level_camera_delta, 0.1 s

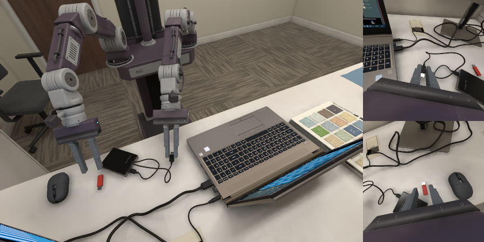R -315 482 303, 12 87 -48, -97 0 -25, 34. L -71 502 352, -4 69 -73, -100 -1 4, 15. Camera 555, -6 71 70, 100 8 0

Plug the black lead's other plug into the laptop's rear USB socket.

R500500500500500500500 L501499500500500500485
